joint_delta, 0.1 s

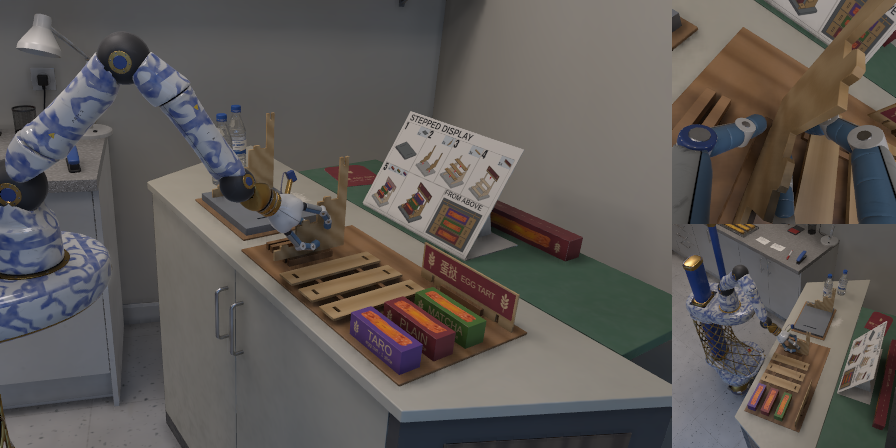R joints 27 35 0 112 -52 -27 122, 649 -193 74, 81 0 -59, 0 -100 0, 38, tips 0 -27 146, 23 13 146, -24 14 146. Torso joints 581. Base. Camera -105 -1319 675, 54 75 -39, 83 -56 6

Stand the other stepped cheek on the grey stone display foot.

R500500500500500500500492t500504500i496498500m504498500
